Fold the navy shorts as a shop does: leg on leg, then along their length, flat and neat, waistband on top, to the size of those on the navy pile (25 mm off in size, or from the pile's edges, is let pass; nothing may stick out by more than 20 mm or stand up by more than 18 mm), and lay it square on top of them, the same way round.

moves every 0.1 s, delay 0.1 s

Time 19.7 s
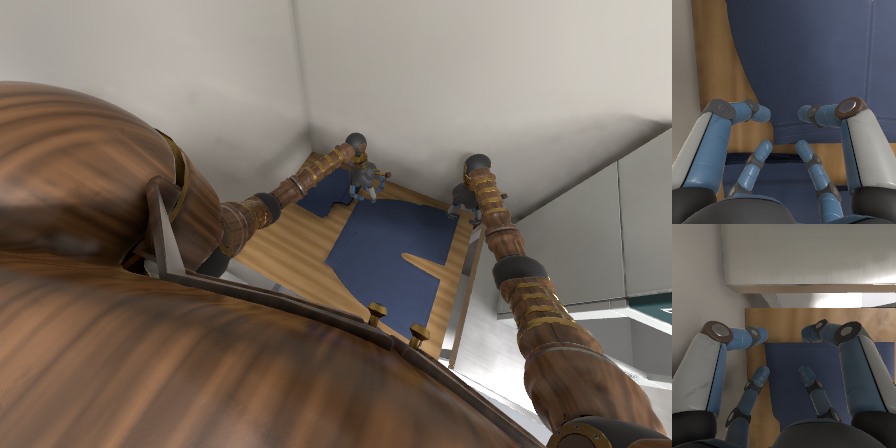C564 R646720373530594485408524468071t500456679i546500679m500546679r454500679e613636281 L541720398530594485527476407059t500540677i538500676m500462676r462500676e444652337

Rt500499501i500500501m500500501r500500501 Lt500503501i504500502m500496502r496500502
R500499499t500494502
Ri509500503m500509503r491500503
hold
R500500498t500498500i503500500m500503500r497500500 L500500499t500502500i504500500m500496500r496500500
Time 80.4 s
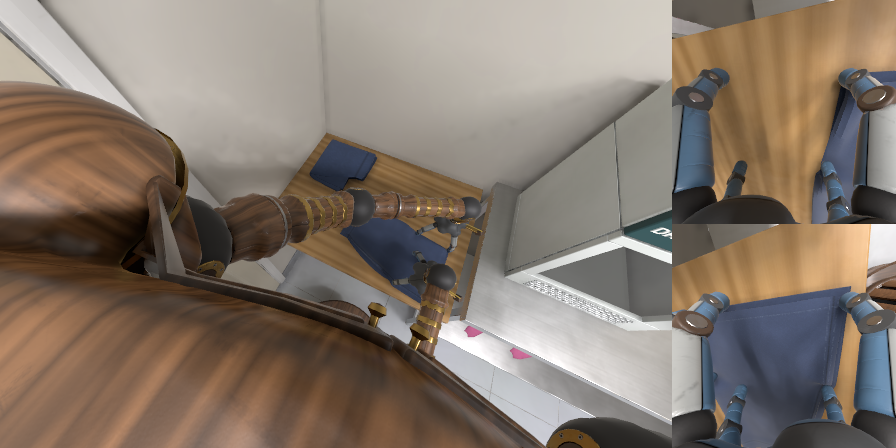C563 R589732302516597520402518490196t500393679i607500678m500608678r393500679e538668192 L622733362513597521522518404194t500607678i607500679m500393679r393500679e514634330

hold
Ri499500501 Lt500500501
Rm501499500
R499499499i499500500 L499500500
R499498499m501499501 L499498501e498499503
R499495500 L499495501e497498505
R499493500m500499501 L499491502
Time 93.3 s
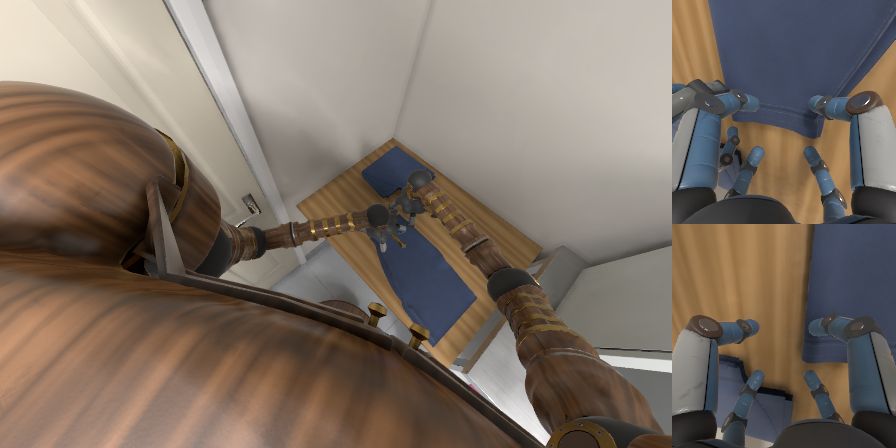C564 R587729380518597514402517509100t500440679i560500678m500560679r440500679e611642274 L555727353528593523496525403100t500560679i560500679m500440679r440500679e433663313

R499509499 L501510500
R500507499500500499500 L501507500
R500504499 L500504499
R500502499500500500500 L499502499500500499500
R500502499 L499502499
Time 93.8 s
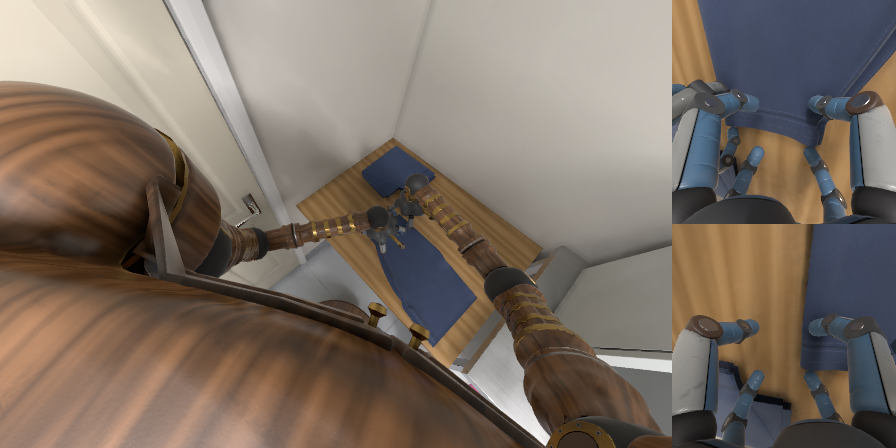C564 R587732380519597513402518509100t500440679i560500678m500560679r440500679e610643275 L556731353528593522496524403100t500560679i560500679m500440679r440500679e434664313

R500503499 L500503499
R500503499 L500503499
R500503499 L500503499
R499503499 L499503499
R499503499i500500501 L499503499
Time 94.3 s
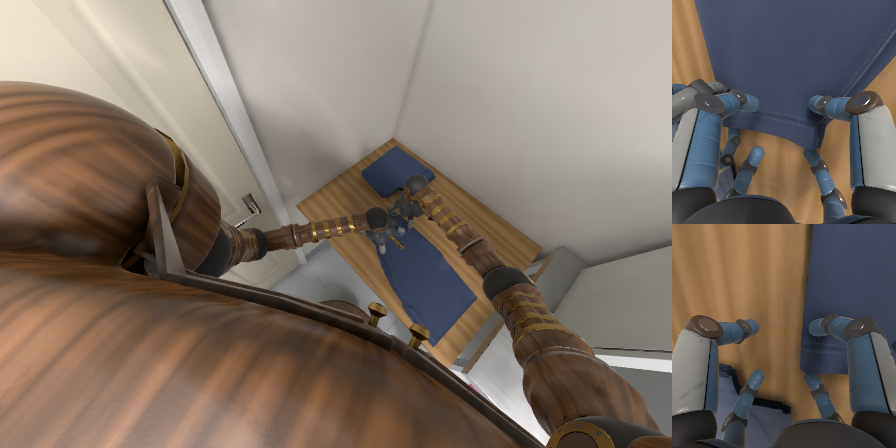C564 R587735380519597513402518509100t500440679i560500678m500560679r440500679e609643275 L556733353529593521496523403099t500559679i560500679m500440679r440500679e434664312

R500503499 L499503499
L500503500
L500503500
Lt500502501r499501501
R500502499
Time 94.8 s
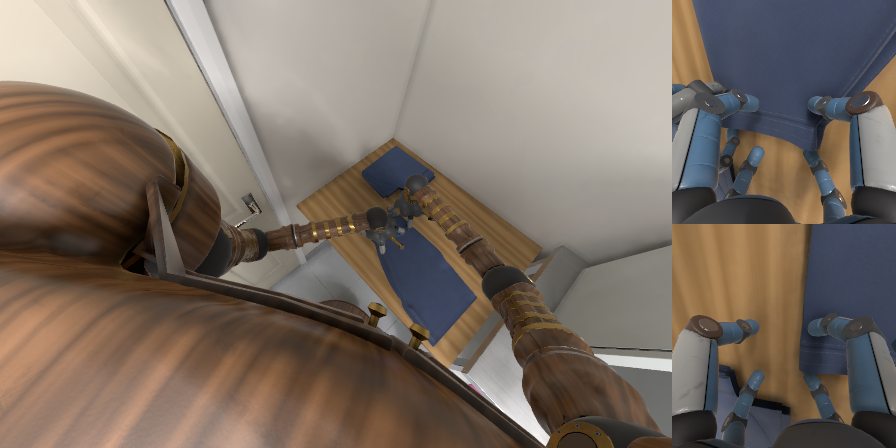C563 R587735381518598512402517509100t500440679i559500678m500559678r440500679e609643276 L556733354529593521497523403099t500559678i560500679m500440679r441499678e435664313

Rt500502500i499501501m500498501r502500500 Lt500500501i498500500m500502500r501501501
R500503498t500505499i495501500m500495500r506500499 L500503499t500496499i494500499m500506499r506501499
R500503497t500510498i487501498m500487498r514500497 L500503498t500490498i485500497m500515497r515501497
R500503497t500518495i475501493m501475493r525500493 L500503497t500482496i473500493m500527493r527501493
R500502497t500518495i475501493m501475493r525500493 Lt500475492i465500487m500535487r535500487
R500501497t500495502i507501503m500508503r492500503 L499500498t500481495i476500492m500524492r524500492
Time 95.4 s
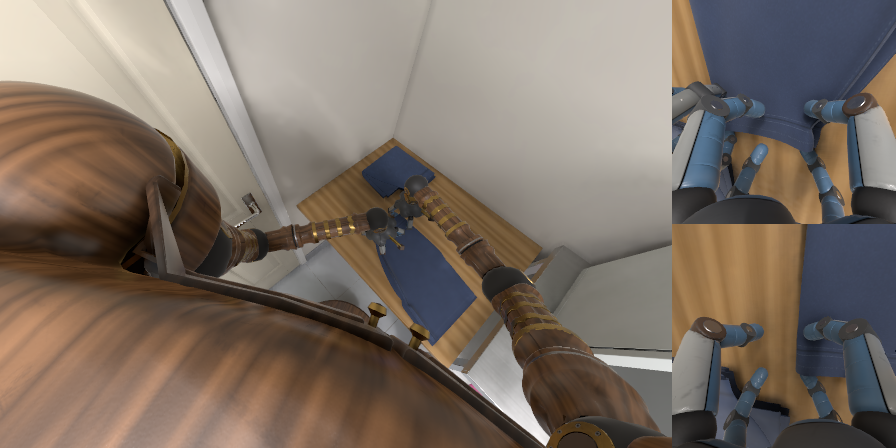C563 R587735380518598512402517509075t500451677i547499676m500546676r455500676e609643276 L556734353529594521496523403073t500548676i545500676m500455676r455500676e434664312

R499499496t500490504i516500506m500516506r485500506 L499500497t500491499i491500498m500509498r510500498
R499499496 L500500496t500504503i506500505m500494505r494500505
R499501496t500500501m500506502r497500501 L500500496t500511505i516500508m500484508r484500508
R500502496i509500503m500504501 L500500496t500518506i524500509m500476509r476500509
R500502496t500502500i504500503m500501501r502500500 L500500497t500510504i516500506m500484506r484500506
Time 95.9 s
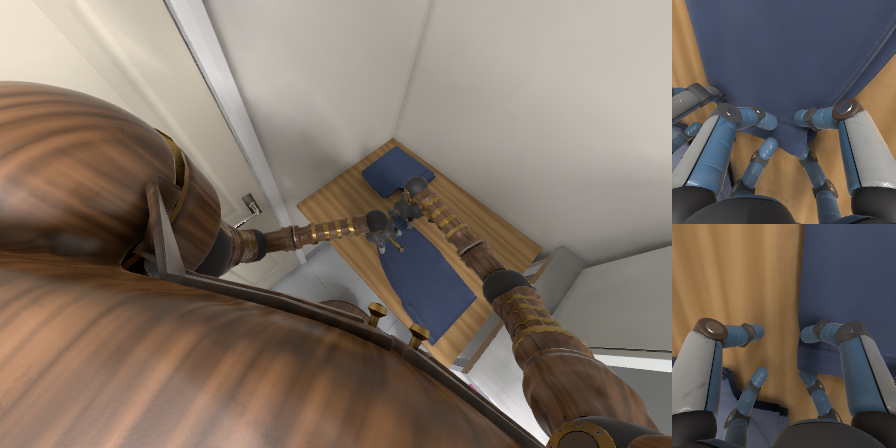C563 R587735379519597513402517509080t500449679i546500677m500548678r450500679e609644274 L555735352529593522497524403046t500536675i530500673m500470673r470500673e434664312

R500502496t500502499i500500501m500498500r504500499 L500500497t500509503i511500503m500490503r490500503
R500502495t500508497i491500498m500489497r513500496 L500501496t500506503i502500501m500498501r497500501
R500502495t500501500i502500501m500500501r501500500 L500502496t500507503r497500501
R500502496t500507498i492500498m500491497r510500497 L499502496t500503502i497500500m500502500r500500501
R500501497t500498502i504500503m500502502r498500502 L499502496t500497500i490500497m500510497r508500498
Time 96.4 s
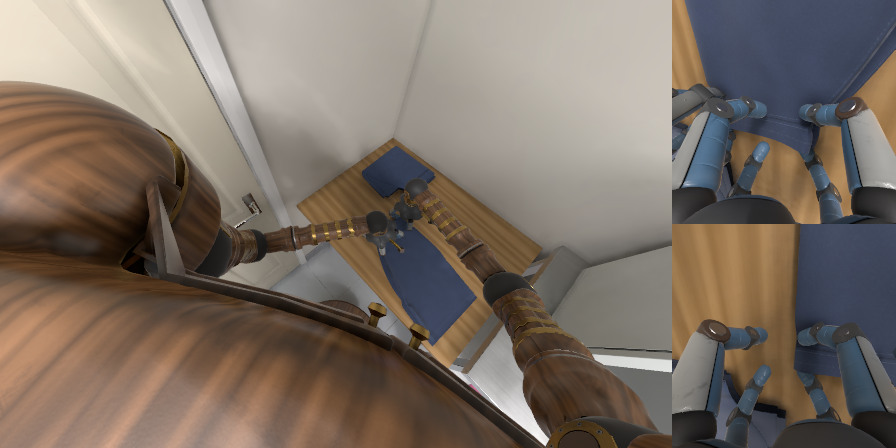C563 R587736377518597513402517509069t500454678i540500676m500543677r457500677e610645272 L556734350529593521496523403069t500542678i546500679m500454679r456500678e433664312

R500501497t500502502i502500503m500499502r501500502 L500503496t500489496i480500492m500521492r519500493
R500501497t500501502r498500502 Lt500481493i470500487m500530487r530501487
R500502496t500504499i498501500m500495499r506500499 L499501498t500482492i474500488m500527488r527501487
R501502496t500513495i484501495m501482494r520500493 L499500497t500489496i485500495m500515495r516500494
R501502496t500505500i501501502m501498501r503500500 L500500496t500498501i500500503m500501502r501500502
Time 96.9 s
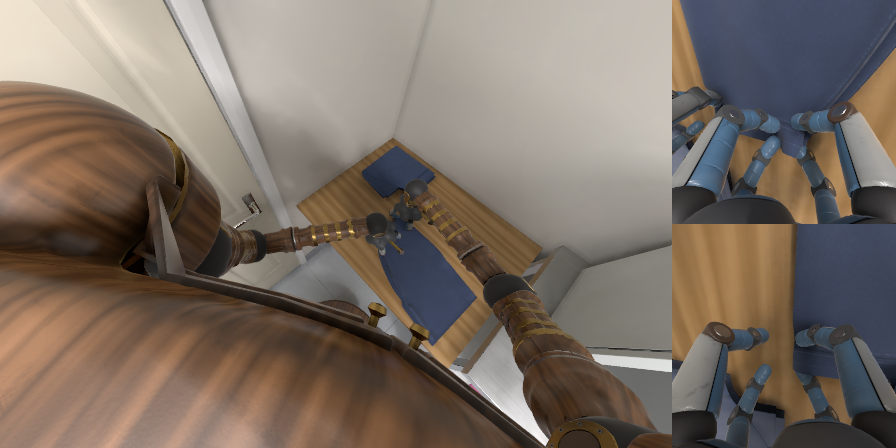C564 R586736376518597513402517509060t500459678i535499677m499538678r461500678e610646271 L555735349529593522496524403017t500522670i514500666m501485667r485500667e433664311

R500501496t500504499i497500500m501496499r504500499 Lt500504504i508500507m499494505r494499506
R500500496t500496503i506500504m500504503r494500504 L500500497t500505504i509500506m499493505r493500505
R499501496t500499501i504500502m500501501r498500501 L499500497t500505504i509500505m499492505r492500505
R499500496t500505498i495500498m500492497r507500497 L499500497t500507504i510500505m499490505r490500505
R500501496t500501500i504500502m501501501r501500500 L500500497t500508504i511500505m500489505r488500505
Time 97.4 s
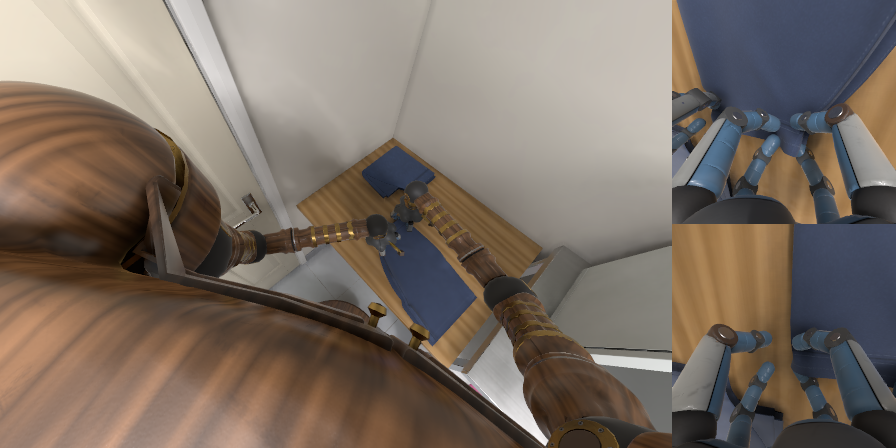C564 R586736375519597513402518509051t500463678i530499676m499533678r466500678e610646270 L555735348529593522497524403030t500526675i523500674m500477674r477500674e433664311

R500501497t500501500i501501501m501499500r501500500 L500501496t500506503r493500504
R500500497t500508497i490501496m501488495r511500495 L500501496t500502501i499500500m500502500r502500500
R500501496t500502501i502501503m500499502r501500502 L499501496t500496499i488500495m500512495r512500495
Rt500501502i503501504r499500503 L500502496t500488494i476500488m500524488r523501488
R500499497t500499503i504500504m500502503r497500504 L500501497t500481489i468500480m500532480r532501480
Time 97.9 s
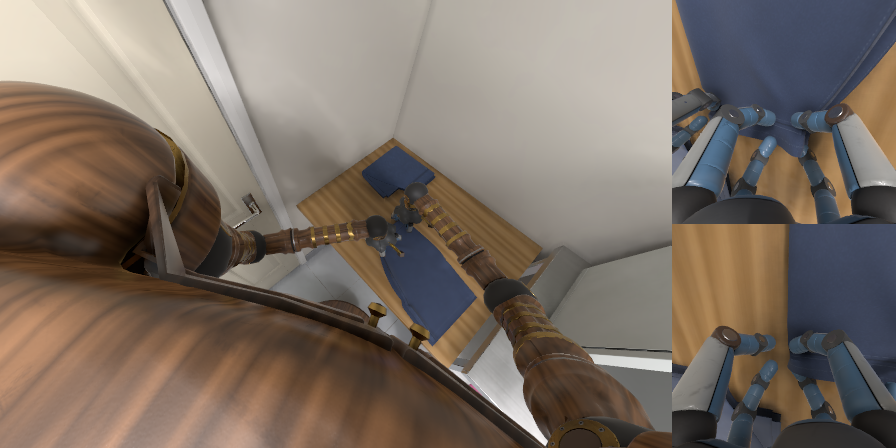C564 R586737373519597513402518509036t500470676i524500675m500525675r474500675e610647269 L555736347529593522497523403033t500526675i527500676m500473676r474499676e433664311

R500501496t500503501i503500503r501500501 L500500497t500482490i474500484m500526483r526501483
R500502496t500506498i496500499m500493498r508500497 L499500496i485500491m498520487r520499487
Rt500514493i484500492m501480491r521500490 L499500496t500487493r521500487
R500501497t500504500i501500502m501498501r503500500 L499500497t500487493i486499491m496520488
R500500497m500502503 L500501496t500486492i485499490m496521487r522500486
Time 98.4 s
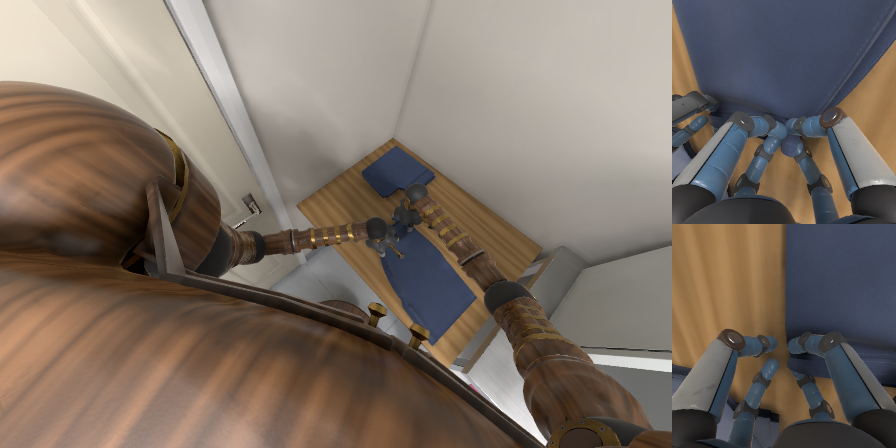C564 R586737372518597513402517509021t500479675i517499674m500519675r483500674e610648267 L555736346529593522496524403009t500516672i508501667m504487670r487500670e432664311

R501500497t500498504i504501505m500508504r494500506 Li484499490m496522486r523500485
R500501497t500499500i502501501m500499500r499500501 L499501496t500485491i483499489m497523485r524500484
R500502497t500509495i490501495m500487494r513500493 L499501496
R500503496t500504500i501501502m500498501r503500500 L500501496t500484490i482499488m497523484r525500483
Rt500501502i502501503m500502502r501500502 L500502496m497524484
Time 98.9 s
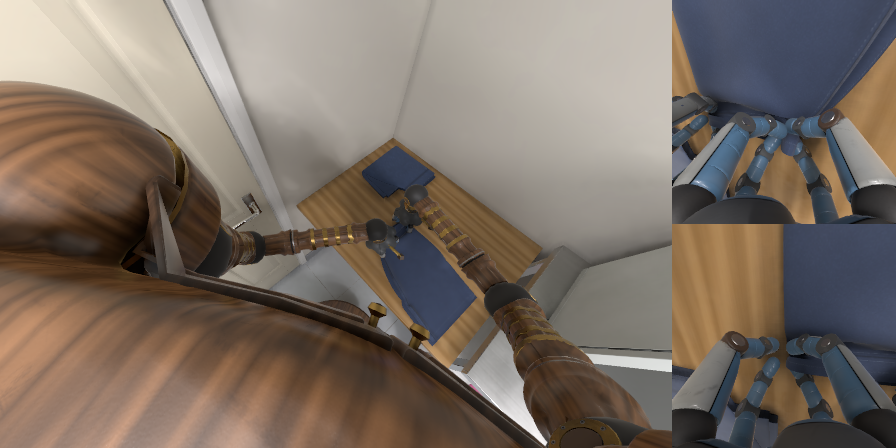C563 R586737371519597513402517509023t500478677i518499676m500520677r481500677e610648266 L555736345529593522497524403008t500516673i508501669m503488671r487499672e432664310

R501502497t500500503i508501504m501506503r498500504 L499502496i482499487m497524483r526501483
R501503497t500502499i499501500m501497499r504500498 L499502496t500484490
R501504497t500512493i486501493m501483492r517500490 L499503496t500483489r526501482
R501504497t500504501i500501503m501498502r504500501 L499504496i481499487m496525483
R501503498t500500503i507502504m502506503r498500504 Li481499486
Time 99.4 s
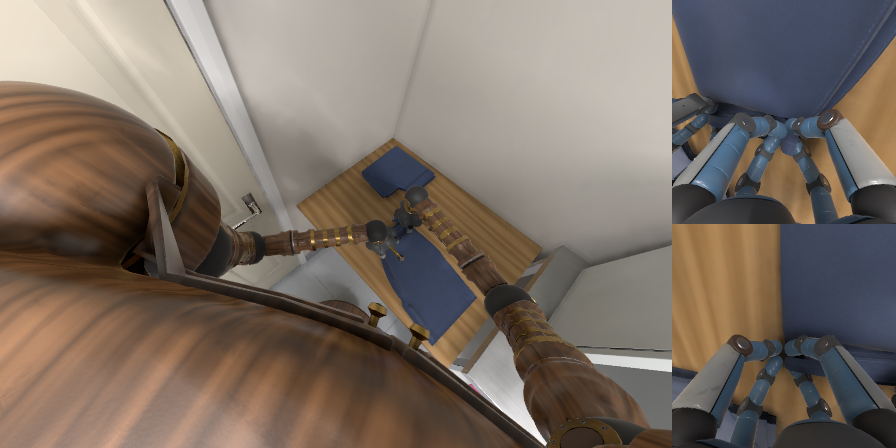C563 R586737370518597513402517509011t500487675i514497675m498517676r489500675e611649265 L555737344529593522497524403008t500515673i508501669m504487672r487499672e432664310

Rt500500502r492500503 Lm496526482r527501482
Rt500505500
hold
Rt500505500m501504502
Rt500505500
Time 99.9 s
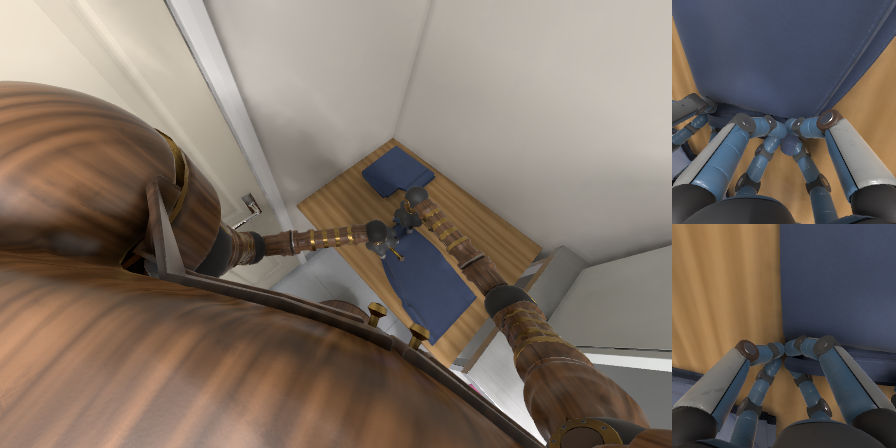C563 R586737370518597513402517509011t500489679i516499676m499519677r481500678e611649265 L555737344529593522497524403008t500515673i508501669m504487672r487499672e432664310

Rt500505500
Rt500506500i506501503
Rt500509499i501501501m501499500r504500498
Rt500515490i485501492m501483492r521500489
Rt500525481i471501481m501469481r534500478
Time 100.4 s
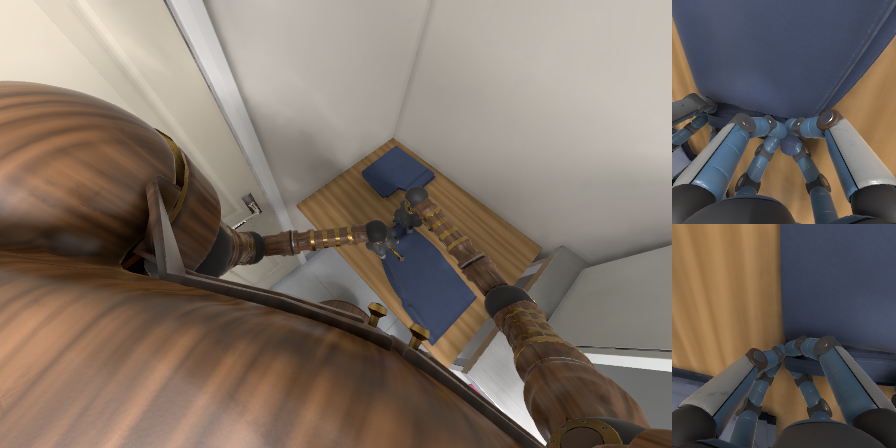C563 R586737370519597513402517509005t500495681i516499676m499520677r481500678e611649265 L555737344529593522497524403008t500515673i508501669m504487672r487499672e432664310

Rt500527477i466501475m501464475r536500473
Ri469501477
Rr533499475
Lr527501481
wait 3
R502500500 L499501498
R501498500 L499499498
R501495500 L499497498t500483489i480499486
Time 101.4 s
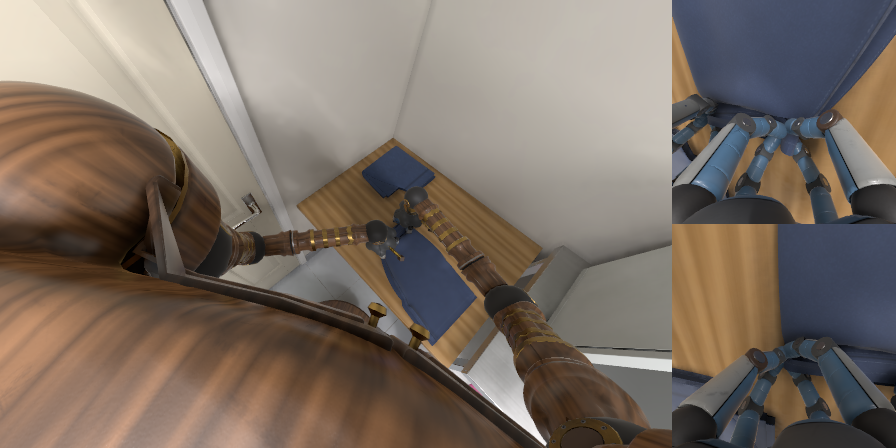C563 R586737370518597513402517509000t500497678i512499675m498516675r488501675e611649265 L555737343529593522497524403008t500515674i508501669m504487672r487499672e432664310

R501493500 L498495499
R500492501 L498493500
R499491502 L497492500t500482488i480499485m496527481r528501481
R499491502 L497492501
R499491503 L497492502
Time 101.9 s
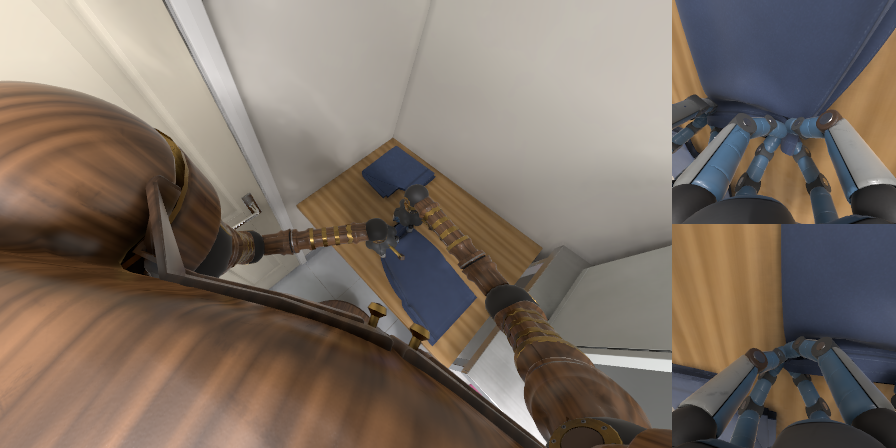C564 R585734370519597513402518508000t500497678i512499675m499515675r488501675e611648265 L555733344529593522496524403008t500515674i508501670m504487673r487499673e431664311

R497491504 L496492503i479499485r528501480
R496491505 L494492504
R495491507 L492492506t500481487i479499484
R494491509e499491514 L492492507
R493491510 L491493508m496527480
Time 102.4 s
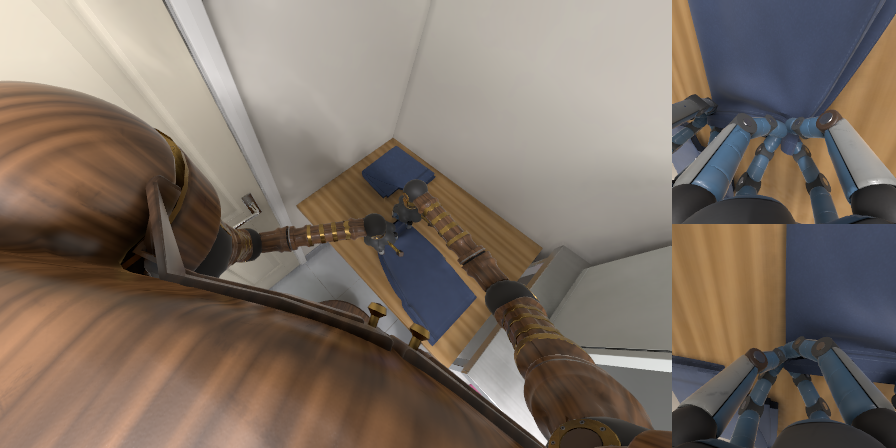C564 R583730372519597513402518509000t500497678i512499675m499515675r488501675e611647268 L552729346529593522496524403008t500515675i508501670m504488673r487499673e429663312

R492492510 L490493509
R492493510 L490494509
R493493510 L491494508
R493493509 L492495507
R495494507 L492496507
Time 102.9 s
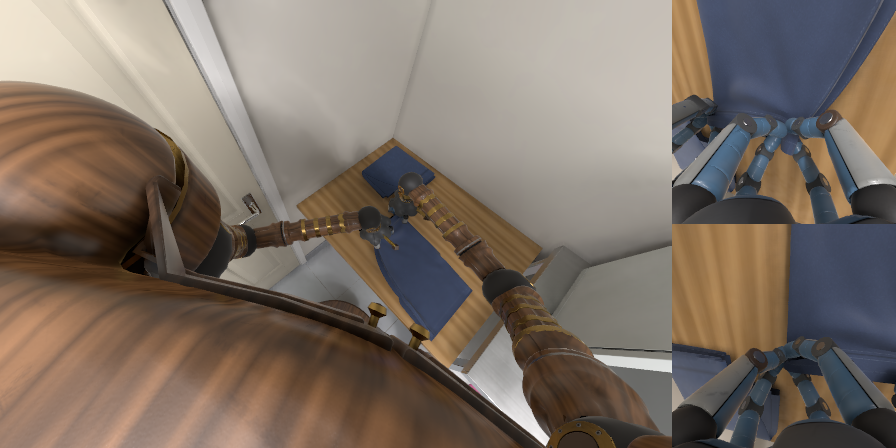C564 R578727378519597513402518508000t500497678i512499675m499515675r488501675e608643275 L548726352529593522496524403008t500515675i508501670m504488673r487499673e425661315

R497497504 L495497504
R500498502
hold
hold
hold
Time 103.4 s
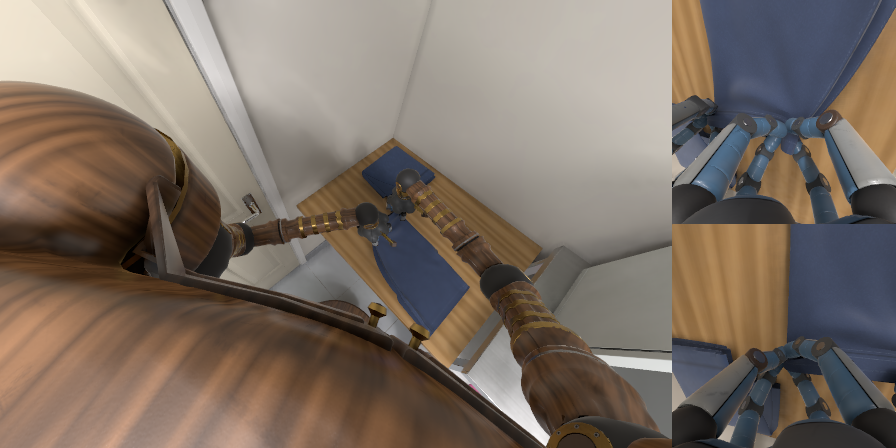C564 R577726380519597513402518509000t500497678i512499675m499515675r488501675e608643277 L547725353529593522496524403008t500515675i508501670m504488673r487499673e424660315

hold
R499498502 L496499502
R496497506 L493498505
R493497509 L491498507
R492497511 L490498509
R491496513 L488498512
